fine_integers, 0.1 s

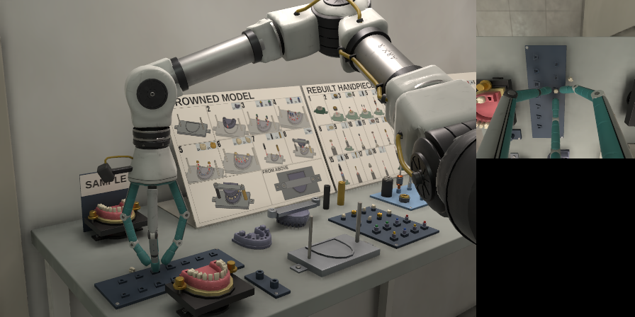R 476 -445 27, 0 0 -100, 5 -100 0, 21, tips 0 -17 199, 15 8 199, -14 8 199. Base. Camera 390 366 417, -6 -97 -25, -100 6 1
47615,-44473,2737,-31360,-780,20,2059,0,-1676,19948,1490,795,19927,-1425,820,19939,0,0,0

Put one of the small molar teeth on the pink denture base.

47627,-44471,2086,-31359,-769,11,2042,0,-1649,19949,1482,782,19930,-1421,807,19944,1,-8,0
